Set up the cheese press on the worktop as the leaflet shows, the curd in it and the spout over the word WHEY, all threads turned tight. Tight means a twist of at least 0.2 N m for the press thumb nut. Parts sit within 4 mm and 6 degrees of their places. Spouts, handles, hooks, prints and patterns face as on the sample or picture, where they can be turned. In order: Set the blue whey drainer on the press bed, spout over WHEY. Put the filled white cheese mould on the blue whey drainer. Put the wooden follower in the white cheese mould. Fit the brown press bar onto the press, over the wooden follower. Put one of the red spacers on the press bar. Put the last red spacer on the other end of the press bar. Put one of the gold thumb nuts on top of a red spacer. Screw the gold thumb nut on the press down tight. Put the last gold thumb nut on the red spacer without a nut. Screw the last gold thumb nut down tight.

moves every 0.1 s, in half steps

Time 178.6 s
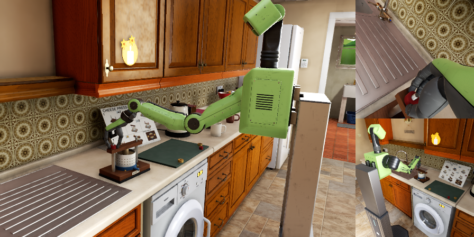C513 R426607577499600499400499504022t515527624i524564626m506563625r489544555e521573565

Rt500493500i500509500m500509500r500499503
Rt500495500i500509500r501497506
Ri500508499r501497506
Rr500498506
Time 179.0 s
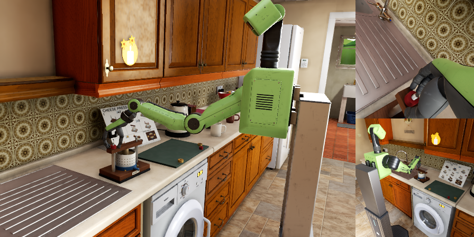C513 R426607577499600499400499504035t515522624i524573625m506571625r490541560e521573565

Ri500501500r500499505
R500496500i500498500
R500486500r500500502
R500474500i500498500
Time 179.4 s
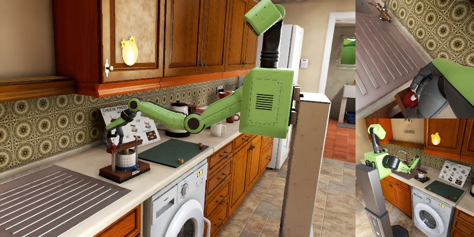C513 R426606577499600499400499504036t515521624i524573625m506571625r490540566e520573565

R500462500
R500456500t500498500i500501500m500503500
R500456500
R500468500
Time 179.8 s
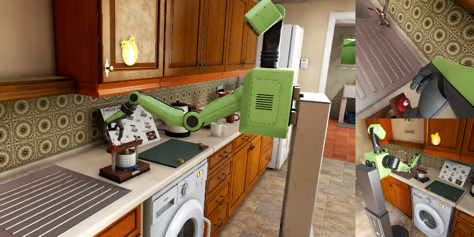C513 R426597577499600499400499503039t515520624i524573625m506574625r490540566e519571565

R498482499
hold
hold
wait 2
R516498527499510497500
